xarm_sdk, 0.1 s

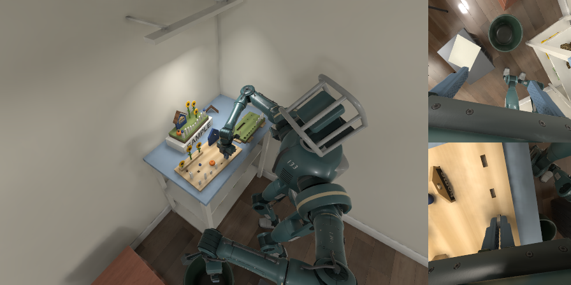R 354 -265 43, 0 0 -100, -69 72 0, 5. L 459 341 239, 0 0 -100, 0 -100 0, 110. Base. Camera 427 508 1060, 0 -66 -75, -100 7 -6
right.set_servo_cartesian([354.0, -265.0, 42.5, 179.8, 0.1, -136.3])
right.set_gripper_position(38)
left.set_servo_cartesian([459.3, 340.6, 239.2, -180.0, 0.0, 0.0])
left.set_gripper_position(850)
base.move(0.0, 0.0, 0.0)

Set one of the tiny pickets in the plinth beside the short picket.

right.set_servo_cartesian([353.5, -265.2, 47.5, 179.8, 0.1, -136.3])
right.set_gripper_position(0)
base.move(-0.2, -0.1, 0.0)
